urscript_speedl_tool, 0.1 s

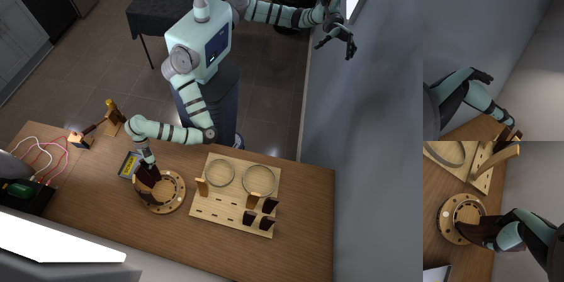R -333 902 380, -40 91 -8, 58 18 -79, 8, tips 15 24 104, 18 45 105, 4 43 105. L 362 512 597, -59 22 -78, -77 15 62, 81, tips 13 10 103, 18 -89 104, 3 -89 105. Base. Camera 1115, -5 88 48, 100 5 0

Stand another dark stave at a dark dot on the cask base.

speedl(in_tool([0.007, 0.012, 0.017, 0.00, 0.00, 0.00]), a=5) # right
rq_move(255) # right
set_thumb([0.000, 0.000, 0.000]) # right
set_index([0.000, 0.000, 0.000]) # right
set_middle([0.000, 0.000, 0.000]) # right
speedl(in_tool([0.000, 0.000, 0.000, 0.00, 0.00, 0.00]), a=5) # left
rq_move(0) # left
set_thumb([0.000, 0.000, 0.000]) # left
set_index([0.000, 0.000, 0.000]) # left
set_middle([0.000, 0.000, 0.000]) # left
set_base([0.000, 0.000, 0.00])
